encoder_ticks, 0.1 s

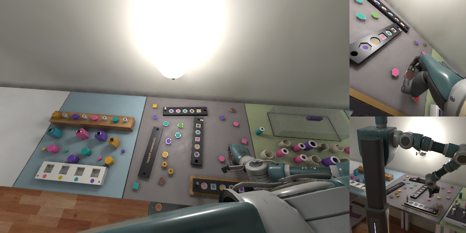R joints -6 83 -64 125 -22 -50 113, 262 -312 53, -1 0 -100, 98 -20 -1, 14, tips 17 27 106, 18 67 108, 7 45 63, -10 42 56, -22 41 51. Torso joints 826. Base. Camera 118 -17 753, 52 -9 -85, -17 -99 0
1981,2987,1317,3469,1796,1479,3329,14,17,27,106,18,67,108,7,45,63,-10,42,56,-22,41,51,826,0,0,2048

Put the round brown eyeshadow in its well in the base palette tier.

1900,2991,1277,3507,1674,1402,3421,0,18,33,105,19,60,105,7,45,63,-10,43,56,-21,41,52,826,0,0,2048
